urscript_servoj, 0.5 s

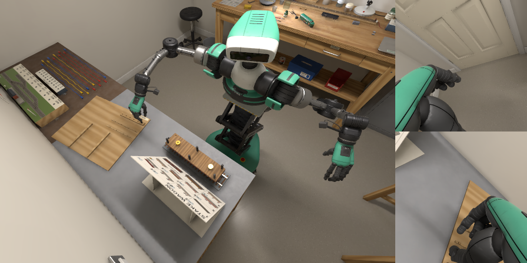R joints 118 77 -104 101 84 -58 18, 558 -362 984, 0 0 -100, 99 15 0, 11, tips 15 28 124, 15 65 125, 7 44 75, -10 40 66, -21 39 59. L joints 136 138 -86 131 78 -94 12, 240 539 1029, 0 0 -100, -90 -43 1, 96, tips 15 12 123, 21 -106 124, 4 -106 125, -13 -107 122, -28 -104 102. Torso joints 218. Base. Camera 825 347 1826, -39 -39 -84, -65 76 -5
servoj([2.0557, 1.3456, -1.8170, 1.7699, 1.4725, -1.0037, 0.3124]) # right
rq_move(226) # right
set_thumb([0.015, 0.028, 0.124]) # right
set_index([0.015, 0.065, 0.125]) # right
set_middle([0.007, 0.044, 0.075]) # right
set_ring([-0.010, 0.040, 0.066]) # right
set_little([-0.021, 0.039, 0.059]) # right
servoj([2.3674, 2.4140, -1.4958, 2.2845, 1.3566, -1.6381, 0.2160]) # left
rq_move(0) # left
set_thumb([0.015, 0.012, 0.123]) # left
set_index([0.021, -0.106, 0.124]) # left
set_middle([0.004, -0.106, 0.125]) # left
set_ring([-0.013, -0.107, 0.122]) # left
set_little([-0.028, -0.104, 0.102]) # left
set_torso([0.218])
set_base([0.000, 0.000, 0.0000])

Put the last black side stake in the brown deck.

servoj([1.9433, 1.4278, -1.8194, 1.6325, 1.5975, -0.8800, -0.0034]) # right
set_thumb([0.014, 0.028, 0.124]) # right
set_ring([-0.010, 0.039, 0.065]) # right
set_base([0.000, 0.000, -0.0004])
